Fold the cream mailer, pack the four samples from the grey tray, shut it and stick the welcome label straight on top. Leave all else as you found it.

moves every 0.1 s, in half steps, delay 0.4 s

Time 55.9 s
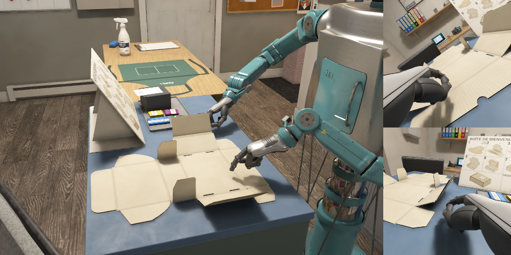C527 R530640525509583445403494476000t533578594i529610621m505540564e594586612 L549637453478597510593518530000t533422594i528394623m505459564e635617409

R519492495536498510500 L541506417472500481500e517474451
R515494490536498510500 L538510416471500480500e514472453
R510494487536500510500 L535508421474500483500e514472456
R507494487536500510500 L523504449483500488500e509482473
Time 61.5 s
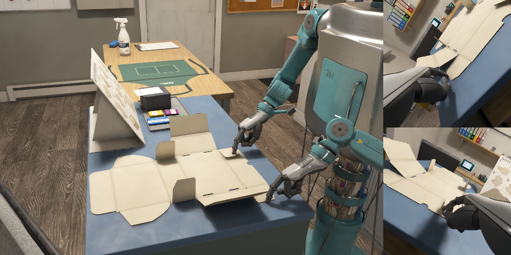C527 R550642490496596472404489475000t533578594i527608622m505540564e595614579 L568642425495598481596510527000t533422594i533390621m505459564e649608392

Ri500495502 Li499505502
Ri500494502 Li498505502
Ri500495502 L497506510i498505502
Ri500494502 L495506517i498505502
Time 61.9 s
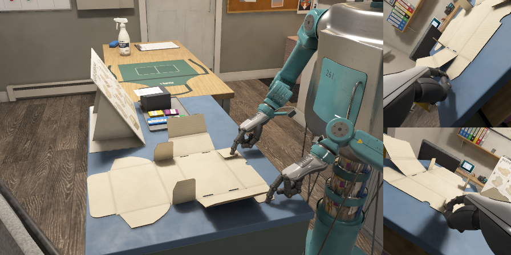C527 R550643491495596472404488475000t533578594i528614619m505540564e596614579 L568642425495598481596510527000t533422594i531390621m505459564e649609392

R500512500504500492500 L495506517503500498500
L497508512510502500500
Ri500494503 L501510507522502503500i503504501
R501514502i500494503 L501510504532504505500i503503501
Ri500493503 L501512502538504506500i504503500
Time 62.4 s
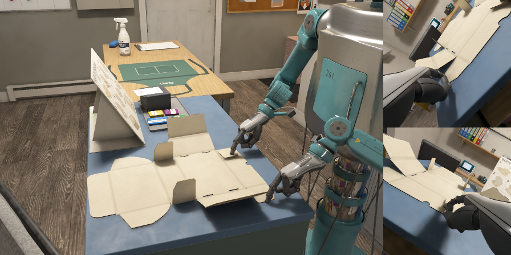C527 R549643491495596472404488475000t533578594i529614619m505540564e596614579 L568642427495598481596510527000t533422594i526391622m505459564e648609393

Ri500491504 L501512502541504506500i506503500
L502510503541504506500e535464464
Ri499490504 L501508504539504507500i507503501e531464465
Ri499490504 L501506504539504507500i508504502
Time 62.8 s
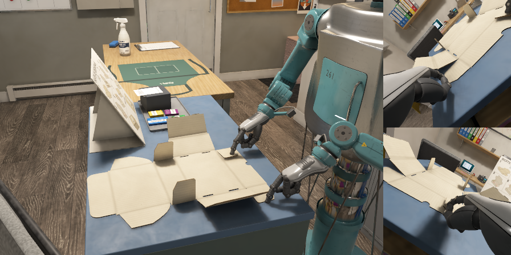C527 R549643491495596473404488475000t533578594i529614620m505540564e596614579 L568643427490599496595511529000t533422594i523391622m505459564e652608391

L499504506542504508500
L498500507542504508500i509505502
Ri499488504 L498496507537504509500i509505501
L499486508532504508500i509504501
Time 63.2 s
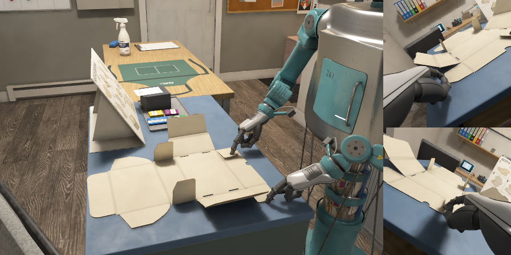C527 R549643490495596472404488476000t533578594i529612621m505540564e596614579 L568644427482596522594510532000t533422594i524390621m505459564e660601384

L498476514523504507500i509503501
Ri500488503 L494470515512502503500i505502500
L493468521i502500500
L491468525496502498500i499499500
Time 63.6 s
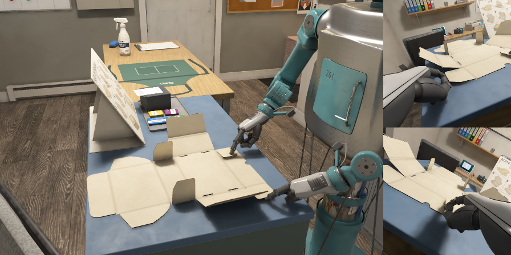C527 R549642491495596472404488476000t533578594i529612621m505540564e596614579 L568643429477585547594507533000t533422594i530393622m505459564e665595380

Ri499487504 L491470530489502499500i498498500
L489478537485502497500i498498499
L487484541482500494500i498499499
Ri498486505 L485490545482500494500i498498499
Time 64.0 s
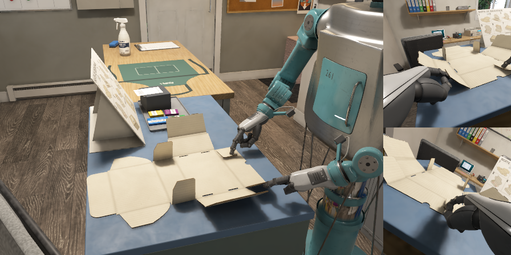C527 R549642491495596472404488476000t533578594i529612620m505540564e596614579 L566636433476581553594506533000t533422594i535393622m505459564e665594379

L484496551483500495500i500498500
Ri498485505 L484506554488502497500i499499500
R506514501 L484514554i499500500e465536546
R505502503494498489500e492490516 L486524547496500498500i498500500e474528541
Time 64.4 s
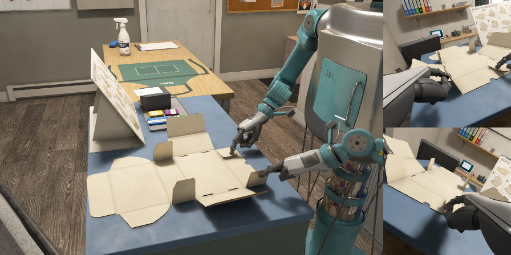C527 R549642491495596472404488476000t533578594i529612620m505540564e596614579 L564632441479588543594507532000t533422594i532392621m505459564e657603386

R505490509482498486500i498485504 L489530537493500498500
R499478518476498486500 L492534529486500496500i499500500
R495470522477498487500i499491502 L495532522481500495500
R495476517 L496522514486500496500
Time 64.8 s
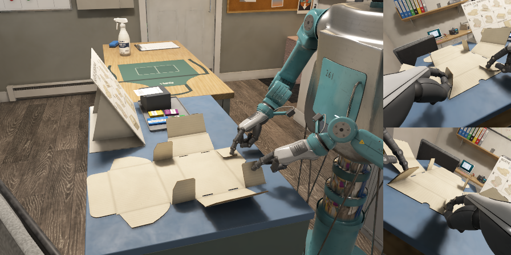C527 R549642491496595470404488476000t533578594i529609622m505540564e595614580 L561635451480591537595508531000t533422594i530390621m505459564e650611396

R498490507495500497500i500498500 L498512504
Ri500502500 Li500501500
R500502500i500504499
Ri500505499 L500502500
